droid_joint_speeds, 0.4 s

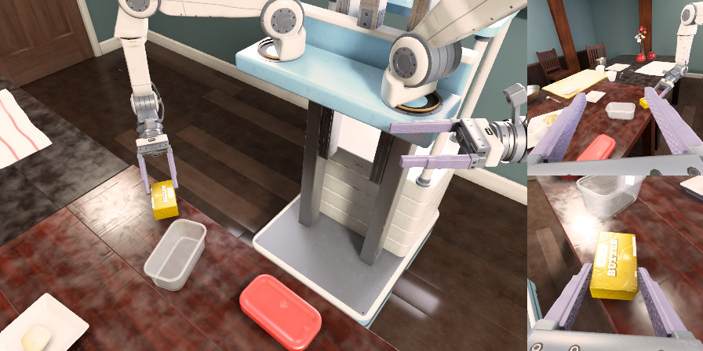R joints 42 73 104 79 55 4, 668 -271 39, 45 68 -57, 83 -56 -1, 61. L joints 70 31 138 56 92 7, 522 262 369, 59 -80 -7, -80 -59 -3, 80. Torso joints 764. Camera 1041 406 766, -55 -47 -69, -64 77 -1

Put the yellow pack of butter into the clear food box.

[-0.05, -0.29, 0.25, 0.06, -0.05, 0.06, 0.29, 0.00, 0.00, 0.00, 0.00, 0.00, 0.00, 0.00, 0.000]
